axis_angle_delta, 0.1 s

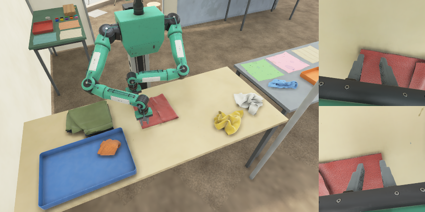R 608 -175 824, 0 0 -100, -1 -100 0, 32. L 353 -173 825, -1 0 -100, 0 100 0, 32. Base. Camera 1454 -362 1870, -66 23 -72, 35 94 -2

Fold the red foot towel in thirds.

right position: 0.3 0.0 -1.8
left position: 0.0 -0.3 -1.8
base: 0.0 0.0 0.0
